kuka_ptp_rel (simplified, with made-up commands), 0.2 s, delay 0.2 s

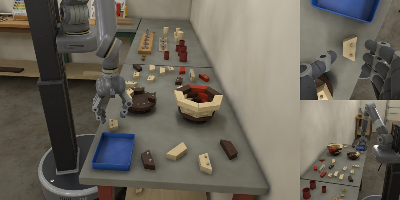R joints 62 40 -15 111 9 36 85, 196 -486 70, 0 0 -100, -100 6 0, 56, tips 0 -41 176, 30 38 178, 0 38 178, -30 39 179. Torso joints 864. Base. Camera 153 -1326 610, 20 85 -49, 98 -22 3

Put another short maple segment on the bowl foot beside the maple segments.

PTP_REL {A1 0.33, A2 1.01, A3 0.31, A4 -0.37, A5 0.55, A6 -0.71, A7 -0.15}
GRIP(45.7)
SET_thumb({thumb_x 0.0, thumb_y 5.9, thumb_z -0.1})
SET_index({index_x 0.0, index_y -6.1, index_z 0.1})
SET_middle({middle_x 0.0, middle_y -5.9, middle_z 0.1})
SET_ring({ring_x 0.0, ring_y -5.9, ring_z -0.1})
